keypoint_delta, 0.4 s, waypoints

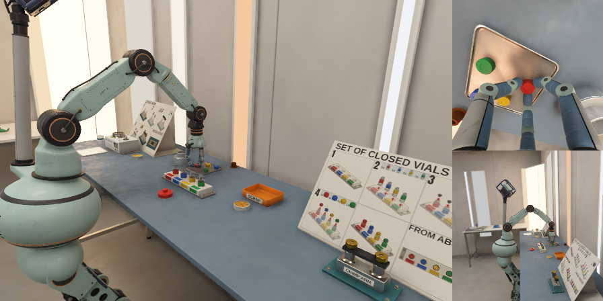R -134 471 1378, 0 100 0, -62 0 78, 22, tips 0 -19 147, 16 10 148, -16 10 148. Base. Camera 491, 0 28 96, 100 -2 0

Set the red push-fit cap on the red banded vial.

R500497500489499513511499487t500510494i487493492m513492492 B500500500
